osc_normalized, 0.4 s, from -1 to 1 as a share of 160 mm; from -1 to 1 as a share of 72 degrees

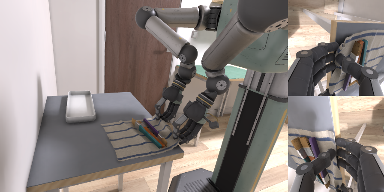R 400 -78 22, 47 8 -88, -88 4 -47, 0, tips 0 -9 146, 23 8 146, 0 8 148, -23 8 146. L 401 67 21, 48 -6 -87, 88 5 48, 0, tips 0 8 142, 23 -5 145, 0 -9 146, -23 -7 145. Base. Camera 754 513 380, -38 -85 -36, -92 38 9

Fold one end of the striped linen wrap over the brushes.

[0.021, 0.007, 0.062, -0.016, 0.093, 0.013, 1.00, 0.000, -0.013, 0.000, 0.000, -0.035, 0.001, 0.000, 0.013, -0.005, 0.000, -0.037, 0.001, 0.022, -0.006, 0.066, 0.014, 0.095, -0.008, 1.00, 0.000, -0.020, -0.007, 0.000, 0.018, -0.007, 0.000, 0.022, -0.008, 0.000, 0.009, -0.003, 0.000, 0.000, 0.000]
